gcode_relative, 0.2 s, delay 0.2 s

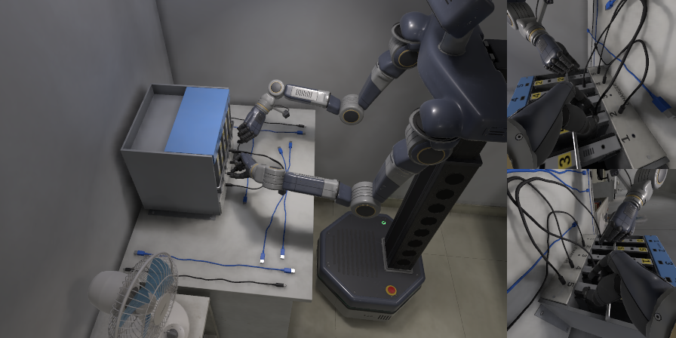R 639 -113 126, 72 9 -69, -7 100 5, 10, tips 15 29 124, 15 64 125, 6 44 74, -10 40 66, -22 39 59. L 638 66 122, 80 -1 -60, 0 100 -2, 0, tips 14 -36 124, 16 -58 126, 7 -44 64, -10 -42 58, -22 -41 52. Base. Camera 437 957 1234, 9 -63 -77, -99 -12 -2

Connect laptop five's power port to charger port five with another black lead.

T2 G91 G1 X2.7 Y-0.8 Z0.0 A0.0 B0.0 C0.0 S0.0
